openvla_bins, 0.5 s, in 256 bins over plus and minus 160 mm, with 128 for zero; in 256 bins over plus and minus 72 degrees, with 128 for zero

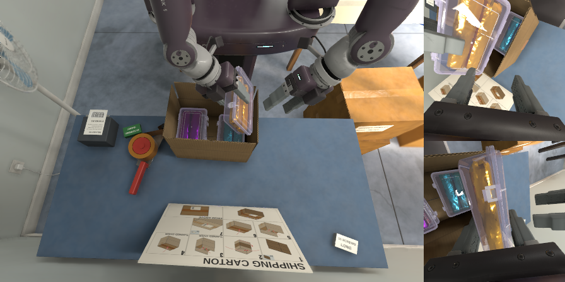R 68 -114 566, 59 33 74, 81 -15 -57, 51. L 180 -95 544, -47 38 80, 87 3 50, 65. Base. Camera 825, -2 -34 -94

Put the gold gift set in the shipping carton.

132 154 201 128 128 128 123 128 128 128 128 128 128 177 128 128 128
